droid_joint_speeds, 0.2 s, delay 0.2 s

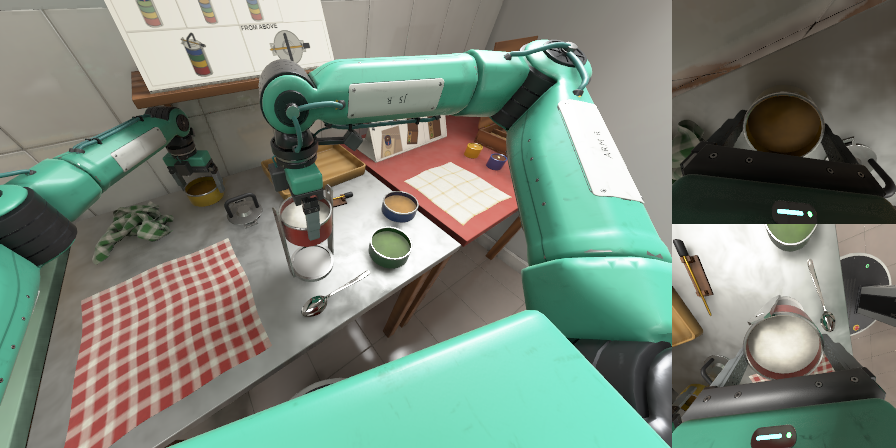R joints 110 29 -91 116 -71 91 -8, 454 -61 176, 1 0 -100, -100 -9 -1, 103. L joints 90 16 -92 41 92 -89 8, 808 207 37, 0 0 -100, -29 -96 0, 104. Torso joints 493. Base. Camera 133 -24 483, 65 -21 -73, -30 -95 0

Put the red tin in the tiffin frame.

[-0.27, -0.02, -0.25, 0.08, -0.39, -0.24, 0.09, 0.18, 0.01, 0.00, 0.00, 0.01, 0.00, -0.01, 0.00, 0.18, -0.009, 0.000, 0.000, 0.00]
